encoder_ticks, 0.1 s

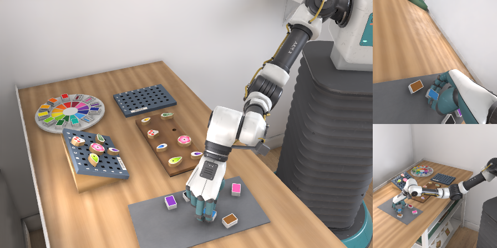R joints 41 29 72 17 -72 11, 609 -485 23, 0 0 -100, 94 -35 0, 17, tips 15 32 123, 23 65 125, 6 64 125, -10 40 63, -21 40 57. Torso joints 274. Base. Camera 1190 -491 703, -81 -8 -58, -10 100 1
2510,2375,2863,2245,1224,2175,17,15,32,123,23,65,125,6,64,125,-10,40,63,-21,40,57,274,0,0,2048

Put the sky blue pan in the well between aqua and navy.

2523,2383,2882,2250,1192,2176,3,16,46,119,22,59,123,6,56,122,-10,40,61,-20,40,56,274,0,0,2048
